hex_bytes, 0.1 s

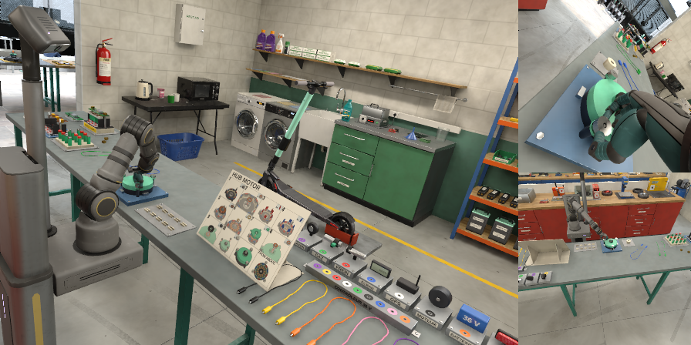R -455 706 1532, 1 100 0, -54 0 84, 11, tips 14 22 91, 16 55 92, 6 37 58. Base. Camera 773, 5 34 94, 99 -15 0

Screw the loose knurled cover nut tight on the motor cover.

800800800802803937FFF7FF8197E68017F27E68008017EB800800800
